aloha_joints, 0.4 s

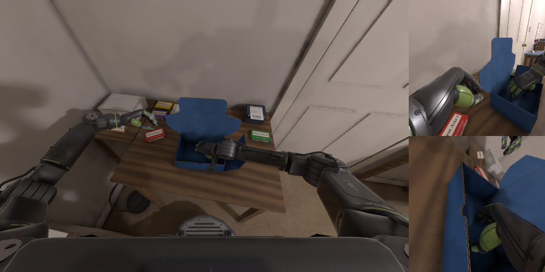R joints 50 29 -85 98 28 -44 25, 457 -1 781, 17 -2 -99, 58 81 8, 58, tips 14 10 124, 21 83 125, 4 83 125, -12 83 122, -27 85 110. L joints 35 49 -34 72 126 -59 -42, 529 240 934, -8 -71 -70, -78 49 -40, 3, tips 15 -38 125, 21 -56 125, 4 -56 125, -13 -56 122, -27 -59 109. Torso joints 451. Base. Head 0 52. Camera 97 2 1413, 61 0 -79, 0 -100 0
[0.617, 0.855, -0.588, 1.259, 2.192, -1.038, -0.739, 0.03, 0.015, -0.038, 0.125, 0.021, -0.056, 0.125, 0.004, -0.056, 0.125, -0.013, -0.056, 0.122, -0.027, -0.059, 0.109, 0.874, 0.509, -1.480, 1.705, 0.496, -0.760, 0.442, 0.60, 0.014, 0.010, 0.124, 0.021, 0.083, 0.125, 0.004, 0.083, 0.125, -0.012, 0.083, 0.122, -0.027, 0.085, 0.110, 0.451, 0.000, 0.000, 0.000, -0.001, 0.909]

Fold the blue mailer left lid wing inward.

[0.675, 0.775, -0.616, 1.110, 2.216, -1.012, -0.529, 0.03, 0.015, -0.038, 0.125, 0.021, -0.056, 0.125, 0.004, -0.055, 0.125, -0.013, -0.056, 0.122, -0.027, -0.059, 0.109, 0.851, 0.499, -1.488, 1.661, 0.479, -0.723, 0.433, 0.59, 0.015, 0.011, 0.125, 0.021, 0.083, 0.125, 0.004, 0.083, 0.125, -0.012, 0.083, 0.122, -0.027, 0.085, 0.110, 0.451, 0.000, 0.000, 0.000, -0.001, 0.909]
